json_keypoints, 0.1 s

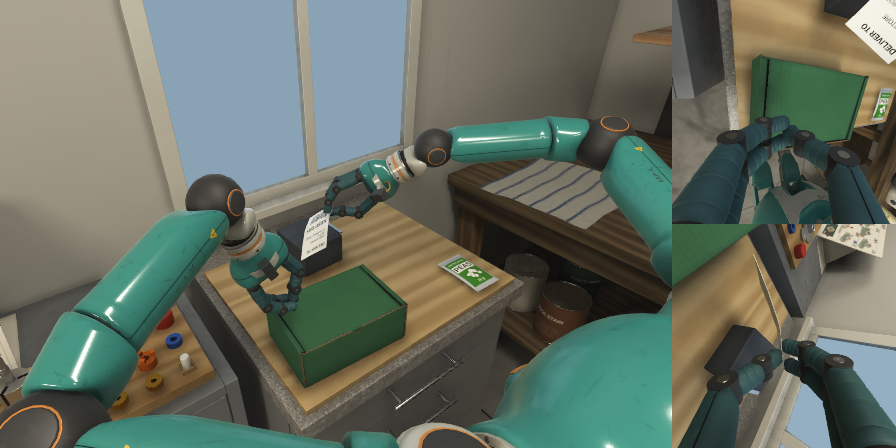R 639 33 1074, 47 69 -55, 29 47 83, 0, tips 0 -9 145, 12 5 147, -12 6 146. L 470 212 1035, 8 -37 -92, 9 -92 38, 0, tips 0 7 145, 12 -2 146, -12 -2 146. Base. Camera -37 392 1504, 75 -41 -53, -49 -87 -3
{"right": {"points": [583.1, -50.1, 1140.0, 636.4, 27.8, 1065.2, 642.2, 37.2, 1081.9], "thumb": [0.0, -8.9, 145.3], "index": [11.5, 5.0, 146.8], "middle": [-11.5, 6.3, 146.4]}, "left": {"points": [459.9, 256.8, 1145.4, 470.5, 202.7, 1038.3, 468.7, 221.1, 1030.7], "thumb": [0.0, 7.1, 144.8], "index": [11.5, -2.3, 145.9], "middle": [-11.5, -2.2, 146.1]}, "base": [0.0, 0.0, 0.000]}

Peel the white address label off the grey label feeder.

{"right": {"points": [577.5, -34.5, 1145.9, 610.5, 49.7, 1066.3, 614.9, 60.8, 1082.4], "thumb": [0.0, -6.5, 143.4], "index": [11.5, 2.3, 145.7], "middle": [-11.5, 4.2, 145.9]}, "left": {"points": [460.2, 253.6, 1144.4, 470.8, 199.5, 1037.3, 469.0, 217.9, 1029.7], "thumb": [0.0, 5.5, 144.4], "index": [11.5, -1.7, 146.1], "middle": [-11.5, -1.7, 145.9]}}
